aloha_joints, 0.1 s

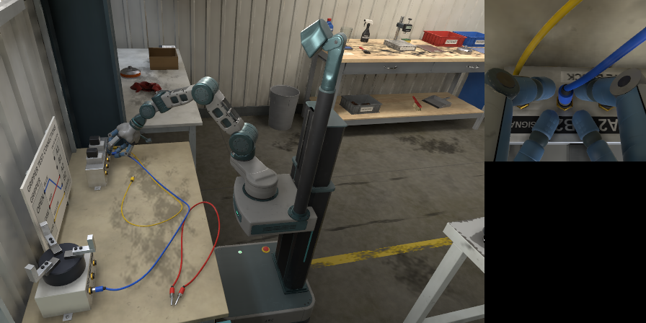R joints 70 -45 35 88 -21 19 -62, 693 -300 65, 65 7 -75, 46 76 47, 32, tips 0 -27 157, 25 0 157, 0 24 157, -23 0 156. Torso joints 500. Base. Camera 416 1074 928, -20 -80 -56, -98 19 7
[1.230, -0.791, 0.617, 1.530, -0.367, 0.331, -1.085, 0.20, 0.000, -0.027, 0.157, 0.025, 0.000, 0.157, 0.000, 0.024, 0.157, -0.023, 0.000, 0.156, 0.500, 0.000, 0.000, 0.000]

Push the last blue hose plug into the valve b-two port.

[1.230, -0.790, 0.619, 1.528, -0.369, 0.330, -1.086, 0.24, 0.000, -0.030, 0.158, 0.030, 0.000, 0.158, 0.000, 0.027, 0.157, -0.028, 0.000, 0.158, 0.500, 0.000, 0.000, 0.000]
